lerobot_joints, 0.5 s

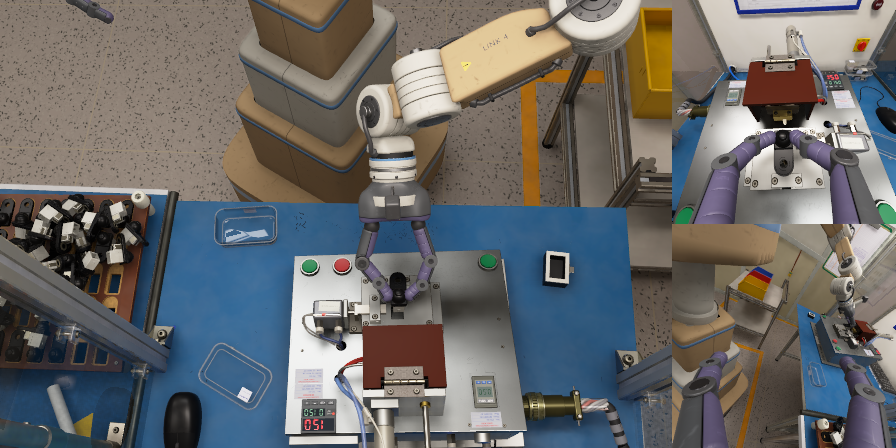R joints 57 38 -49 96 -77 32 99, 325 -86 277, -31 85 -43, 78 49 40, 126, tips 0 -74 146, 0 74 147. L joints 70 68 -97 114 -36 -71 -128, 469 492 187, 69 48 -54, 57 -82 -1, 13, tips 0 14 146, 0 -16 146. Torso joints 587. Camera 691 625 1063, -27 -27 -92, -56 83 -8
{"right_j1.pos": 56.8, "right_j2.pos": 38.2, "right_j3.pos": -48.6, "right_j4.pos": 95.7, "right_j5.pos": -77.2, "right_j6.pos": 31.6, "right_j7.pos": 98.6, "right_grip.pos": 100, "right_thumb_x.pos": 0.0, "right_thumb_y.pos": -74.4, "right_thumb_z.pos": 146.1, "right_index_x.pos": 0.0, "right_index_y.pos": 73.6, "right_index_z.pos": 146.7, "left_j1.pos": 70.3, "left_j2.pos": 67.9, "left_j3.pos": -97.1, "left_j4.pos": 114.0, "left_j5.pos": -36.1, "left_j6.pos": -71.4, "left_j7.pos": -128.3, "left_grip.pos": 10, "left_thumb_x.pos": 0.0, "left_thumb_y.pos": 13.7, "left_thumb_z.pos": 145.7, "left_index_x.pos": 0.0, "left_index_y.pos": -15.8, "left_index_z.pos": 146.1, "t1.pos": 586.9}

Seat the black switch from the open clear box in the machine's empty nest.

{"right_j1.pos": 56.8, "right_j2.pos": 38.3, "right_j3.pos": -48.6, "right_j4.pos": 95.7, "right_j5.pos": -77.2, "right_j6.pos": 31.6, "right_j7.pos": 98.6, "right_grip.pos": 100, "right_thumb_x.pos": 0.0, "right_thumb_y.pos": -74.4, "right_thumb_z.pos": 146.1, "right_index_x.pos": 0.0, "right_index_y.pos": 73.6, "right_index_z.pos": 146.8, "left_j1.pos": 72.2, "left_j2.pos": 68.6, "left_j3.pos": -101.3, "left_j4.pos": 114.0, "left_j5.pos": -28.8, "left_j6.pos": -70.7, "left_j7.pos": -132.7, "left_grip.pos": 0, "left_thumb_x.pos": 0.0, "left_thumb_y.pos": 7.7, "left_thumb_z.pos": 143.7, "left_index_x.pos": 0.0, "left_index_y.pos": -5.8, "left_index_z.pos": 143.1, "t1.pos": 586.9}
